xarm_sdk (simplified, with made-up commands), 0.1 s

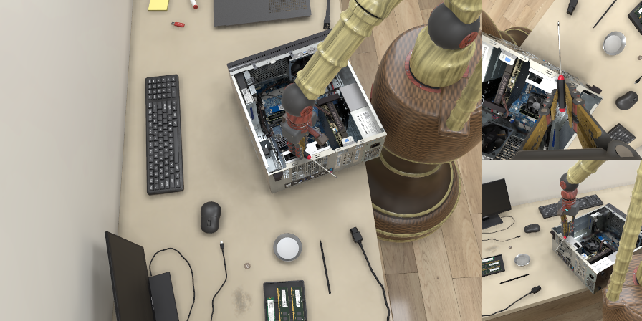R 392 317 210, -1 0 -100, 50 87 0, 17. Camera 274 943 1541, 19 -38 -90, -97 -21 -12
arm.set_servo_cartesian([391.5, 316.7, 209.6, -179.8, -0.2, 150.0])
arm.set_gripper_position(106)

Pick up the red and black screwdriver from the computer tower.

arm.set_servo_cartesian([391.2, 318.1, 211.9, -179.7, -0.3, 167.5])
arm.set_gripper_position(77)
